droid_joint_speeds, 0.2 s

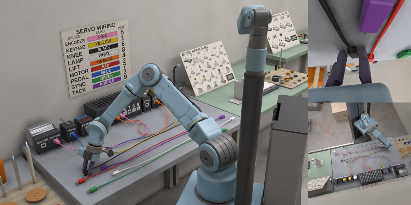R joints 32 57 41 100 -27 32 -74, 611 28 817, 12 40 -91, -96 27 0, 25. Torso joints 501. Base. Camera -150 1066 1705, 36 -84 -41, -93 -38 -3

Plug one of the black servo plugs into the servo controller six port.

[0.00, 0.00, 0.00, 0.00, 0.00, 0.00, 0.00, 0.99, 0.000, 0.000, 0.000, 0.00]
